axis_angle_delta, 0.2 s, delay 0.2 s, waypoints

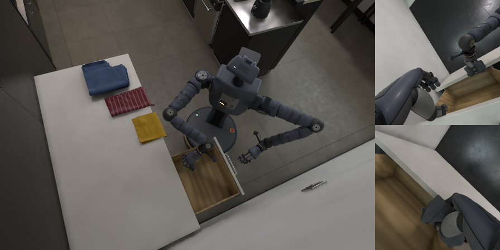R 575 -75 780, 17 -11 -98, 83 -52 21, 6, tips 13 40 122, 22 60 125, 4 62 126, -13 55 122, -27 56 110. L 401 230 841, 63 -48 -61, -55 29 -78, 45, tips 15 -17 124, 21 -77 125, 4 -77 125, -13 -77 122, -27 -79 109. Base. Camera 994 -86 2252, -42 -7 -90, -39 91 11

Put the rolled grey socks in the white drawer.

right position: 0.0 0.0 -5.0; rotation: 0.18 0.26 -0.95 0.8; gripper: 0.0; thumb: 0.8 3.5 -2.1; index: -0.3 -2.4 -1.1; middle: 0.1 -1.6 -0.7; ring: 0.1 -0.7 -0.3; little: 0.0 0.0 0.0
left position: 0.0 -0.1 0.0; rotation: -0.99 -0.03 -0.11 0.4; gripper: 4.5; thumb: 0.0 0.0 0.0; index: 0.0 0.0 0.0; middle: 0.0 0.1 0.0; ring: 0.0 0.1 0.0; little: 0.0 0.1 0.0
base: 0.0 0.0 0.0
